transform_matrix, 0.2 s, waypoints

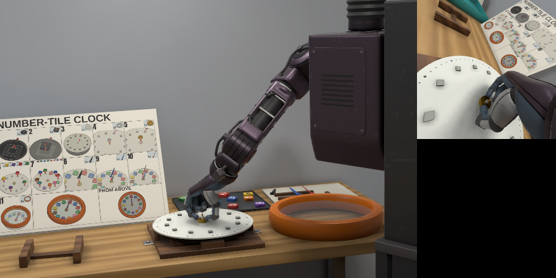R 502 -2 820, 0 1 -100, 96 27 1, 11, tips 14 23 90, 15 55 91, 6 37 61, -8 34 54, -18 33 49. Base. Camera -662 994 1276, 74 -65 -17, -67 -74 -4
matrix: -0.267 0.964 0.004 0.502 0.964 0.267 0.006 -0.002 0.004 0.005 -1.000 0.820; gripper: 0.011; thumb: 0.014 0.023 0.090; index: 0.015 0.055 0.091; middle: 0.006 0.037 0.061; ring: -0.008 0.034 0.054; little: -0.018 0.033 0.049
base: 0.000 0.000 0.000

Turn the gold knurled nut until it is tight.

matrix: 0.199 0.980 -0.004 0.501 0.980 -0.199 -0.001 -0.005 -0.002 -0.004 -1.000 0.818; gripper: 0.000; thumb: 0.015 0.026 0.089; index: 0.016 0.049 0.090; middle: 0.006 0.037 0.059; ring: -0.008 0.034 0.053; little: -0.018 0.034 0.047
